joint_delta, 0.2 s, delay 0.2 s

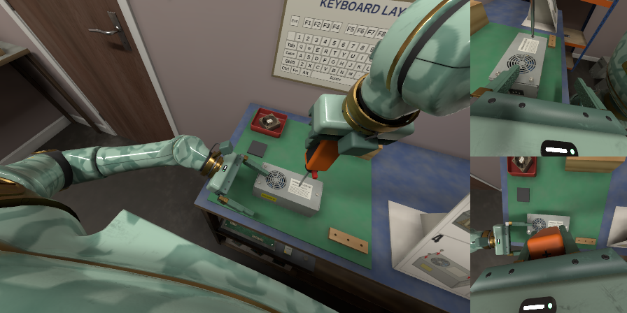R joints 112 27 -88 126 119 -105 117, 396 -47 1083, 32 10 -94, 28 -96 0, 42. L joints 29 51 -54 122 -94 45 -73, 336 49 904, 0 -92 -40, -100 1 -4, 109. Torso joints 323. Base. Camera 137 27 1347, 52 22 -82, 39 -92 0

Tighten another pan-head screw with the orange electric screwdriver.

R520322494396497515556490 L506497493492494512517499 T499 B500500500
